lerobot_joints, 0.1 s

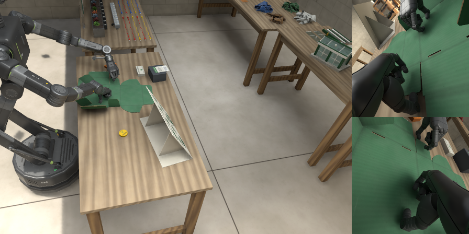R joints 62 25 -94 73 80 -32 -18, 494 -30 -1, 1 0 -100, 45 89 0, 29, tips 16 16 107, 16 77 108, 6 44 75, -10 40 66, -21 39 60. L joints 50 26 -53 41 107 -59 -92, 565 182 6, 13 -19 -97, -21 95 -22, 30, tips 15 -16 108, 16 -77 107, 6 -44 74, -10 -40 66, -22 -39 59. Torso joints 377. Base. Camera 596 -1570 1324, 20 69 -70, 98 -19 9
{"right_j1.pos": 62.0, "right_j2.pos": 24.8, "right_j3.pos": -94.3, "right_j4.pos": 73.1, "right_j5.pos": 79.9, "right_j6.pos": -31.6, "right_j7.pos": -17.5, "right_grip.pos": 30, "right_thumb_x.pos": 16.1, "right_thumb_y.pos": 16.2, "right_thumb_z.pos": 106.7, "right_index_x.pos": 16.0, "right_index_y.pos": 76.8, "right_index_z.pos": 107.5, "right_middle_x.pos": 6.0, "right_middle_y.pos": 43.6, "right_middle_z.pos": 74.9, "right_ring_x.pos": -10.3, "right_ring_y.pos": 40.1, "right_ring_z.pos": 66.0, "right_little_x.pos": -21.5, "right_little_y.pos": 39.2, "right_little_z.pos": 59.5, "left_j1.pos": 49.7, "left_j2.pos": 25.6, "left_j3.pos": -53.0, "left_j4.pos": 41.1, "left_j5.pos": 106.8, "left_j6.pos": -59.4, "left_j7.pos": -92.4, "left_grip.pos": 31, "left_thumb_x.pos": 14.9, "left_thumb_y.pos": -15.6, "left_thumb_z.pos": 107.5, "left_index_x.pos": 16.4, "left_index_y.pos": -77.1, "left_index_z.pos": 107.2, "left_middle_x.pos": 6.2, "left_middle_y.pos": -43.8, "left_middle_z.pos": 74.3, "left_ring_x.pos": -9.8, "left_ring_y.pos": -40.1, "left_ring_z.pos": 65.6, "left_little_x.pos": -21.5, "left_little_y.pos": -39.4, "left_little_z.pos": 59.3, "t1.pos": 377.2, "forward.pos": 0.0, "left.pos": 0.0, "turn_left.pos": 0.0}

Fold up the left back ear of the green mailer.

{"right_j1.pos": 60.8, "right_j2.pos": 24.1, "right_j3.pos": -94.3, "right_j4.pos": 71.0, "right_j5.pos": 81.4, "right_j6.pos": -31.0, "right_j7.pos": -20.3, "right_grip.pos": 32, "right_thumb_x.pos": 13.7, "right_thumb_y.pos": 16.2, "right_thumb_z.pos": 107.7, "right_index_x.pos": 15.0, "right_index_y.pos": 81.8, "right_index_z.pos": 109.6, "right_middle_x.pos": 6.0, "right_middle_y.pos": 44.3, "right_middle_z.pos": 74.4, "right_ring_x.pos": -10.4, "right_ring_y.pos": 40.4, "right_ring_z.pos": 66.0, "right_little_x.pos": -21.1, "right_little_y.pos": 38.9, "right_little_z.pos": 60.4, "left_j1.pos": 48.3, "left_j2.pos": 24.3, "left_j3.pos": -46.0, "left_j4.pos": 35.6, "left_j5.pos": 114.4, "left_j6.pos": -65.0, "left_j7.pos": -102.2, "left_grip.pos": 30, "left_thumb_x.pos": 15.2, "left_thumb_y.pos": -16.7, "left_thumb_z.pos": 106.9, "left_index_x.pos": 16.5, "left_index_y.pos": -77.3, "left_index_z.pos": 107.3, "left_middle_x.pos": 6.2, "left_middle_y.pos": -43.3, "left_middle_z.pos": 74.1, "left_ring_x.pos": -9.3, "left_ring_y.pos": -40.1, "left_ring_z.pos": 65.8, "left_little_x.pos": -21.0, "left_little_y.pos": -39.4, "left_little_z.pos": 59.7, "t1.pos": 376.7, "forward.pos": 0.0, "left.pos": 0.0, "turn_left.pos": 0.0}
